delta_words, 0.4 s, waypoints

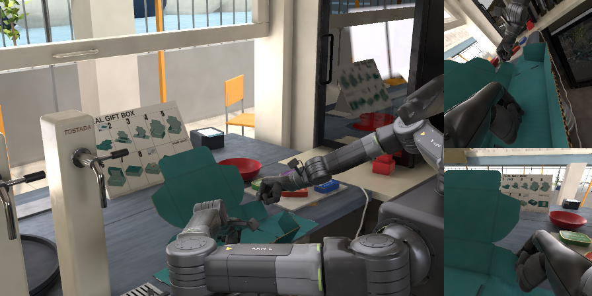R 104 687 1512, -57 79 -25, -59 -17 79, 0, tips 21 44 80, 18 48 125, 6 43 74, -10 40 66, -23 39 60. L 22 714 1274, 6 98 19, -32 19 -93, 0, tips 21 -44 80, 18 -46 124, 6 -43 75, -10 -40 66, -22 -39 60. Base. Camera 729, -1 31 95, 100 2 0

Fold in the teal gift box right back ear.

R right 10 up 20 near 40 tipaway 9 cw 1 tipright 6t500500500i499499499m500500500r500500500l500500500 L down 16 near 5 tipnear 1 cw 1t501500500i499497501m500500500r500500499l500500500 B500500500
